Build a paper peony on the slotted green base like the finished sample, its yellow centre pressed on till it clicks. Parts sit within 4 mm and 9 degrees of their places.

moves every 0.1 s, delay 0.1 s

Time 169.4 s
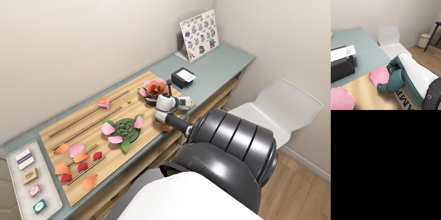C553 R531664394509576564600494493019t517515624i517554623m506544572r490540564l479539558e551622303 E447553

Rt499518497i502490497m500500497r500500497
R501500499t498515497i501492498m500500497r500500497l501500497
Rt498515497i501492498m500500497r500500497
R501500499t497512498i501491498m500500497r500500497l500500498
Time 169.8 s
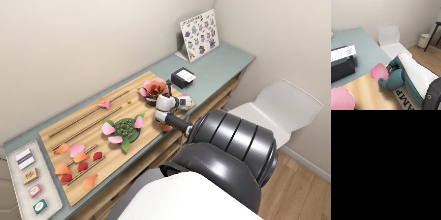C553 R531664394509576564600494493006t519524623i518548622m506543568r490540561l479539555e551622303 E447553

Rt497513498i502490497m500500497r500501497l500500498
R501499499t497514497i502490496m500500497l500500498
R501497499t497515497i502489496m500500497r500501498l500501498
R501496499m500501498
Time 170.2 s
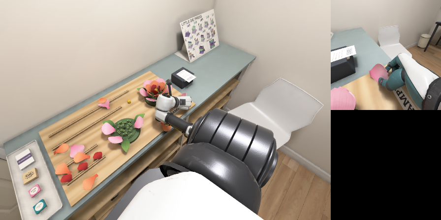C553 R531663394509576564600494493002t519527624i519545623m506544564r490541558l479540553e551622304 E447553

R501495499t497514497i501487495r499501499l500501499
R500495499500500499500t498514496i503487494m500501499r499501499l500501499
R499494499t499515496i503486493
R499494499i502489495r500501499l500501499
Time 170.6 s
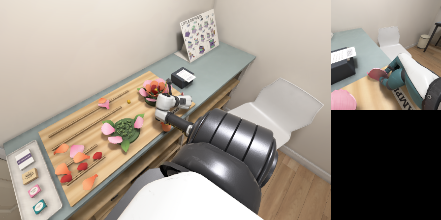C553 R532662394510576564600493493000t516529624i518542622m506545563r490542556l478541551e551621304 E447553

R500494499t501510498i501496498r500502499
R500494499t503508499i501498499r500501500
R499493500i500498499
R499493500t504510498l500500501
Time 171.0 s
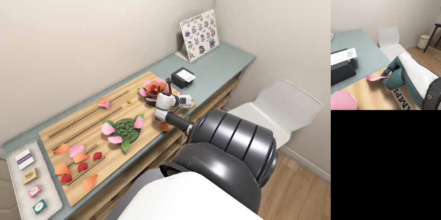C553 R532660394510576564600493493000t516528625i519541622m506545563r490543556l478542551e552621304 E447553

R499493500m500500501
R499494499
R499494499
R499494499i500499500
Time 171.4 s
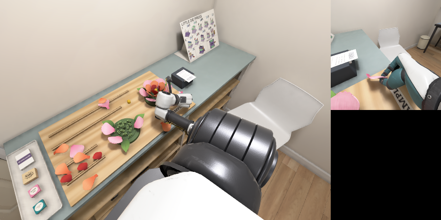C553 R532658394510576564600493493000t516528625i518541622m506545564r490543556l478542552e553620305 E447553

R499494499
R499494500
R499494500t503507498i501496498
hold
